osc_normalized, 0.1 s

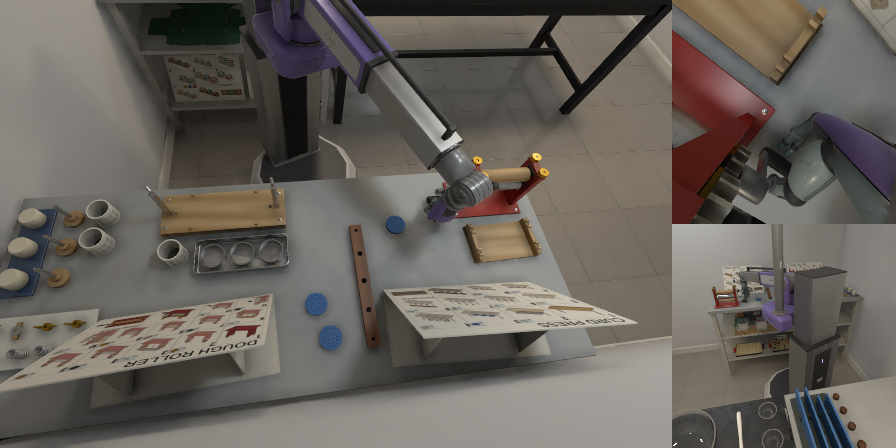R 693 136 894, -73 30 -61, 55 -25 -79, 35, tips 15 24 122, 24 75 123, 6 73 124, -9 31 78, -18 32 70. Base. Camera 949 -412 1705, -35 26 -90, 47 88 7

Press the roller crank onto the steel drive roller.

[0.012, -0.035, 0.044, 0.009, -0.033, -0.007, 0.23, 0.000, 0.000, 0.000, -0.002, -0.012, 0.001, 0.000, -0.007, -0.008, 0.000, 0.000, 0.000, 0.000, 0.000, 0.000, 0.000, 0.000, 0.000]
